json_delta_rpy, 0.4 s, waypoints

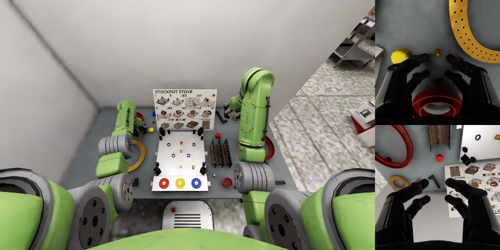R 528 -230 320, 28 -2 -96, 7 100 0, 30, tips 18 -23 146, 18 23 147, -18 23 147, -18 -23 147. L 590 339 38, -1 0 -100, -50 87 0, 29, tips 18 23 147, 18 -23 147, -18 -23 147, -18 22 147. Base. Head 0 55. Camera 106 1 827, 57 0 -82, 0 -100 0

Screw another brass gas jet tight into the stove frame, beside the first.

{"right": {"position": {"x": 0.2, "y": 0.2, "z": 0.1}, "rotation": {"roll": 0.1, "pitch": 0.0, "yaw": 0.0}, "thumb": {"thumb_x": 0.0, "thumb_y": 0.0, "thumb_z": 0.6}, "index": {"index_x": 0.0, "index_y": 0.3, "index_z": 0.1}, "middle": {"middle_x": 0.0, "middle_y": 0.3, "middle_z": 0.1}, "ring": {"ring_x": 0.0, "ring_y": -0.1, "ring_z": 0.4}}, "left": {"position": {"x": -0.5, "y": 0.0, "z": -24.2}, "rotation": {"roll": 0.0, "pitch": -0.2, "yaw": 0.0}, "thumb": {"thumb_x": 0.0, "thumb_y": 0.3, "thumb_z": 0.1}, "index": {"index_x": 0.0, "index_y": -0.3, "index_z": 0.0}, "middle": {"middle_x": 0.0, "middle_y": -0.3, "middle_z": 0.0}, "ring": {"ring_x": 0.0, "ring_y": 0.2, "ring_z": 0.4}}}
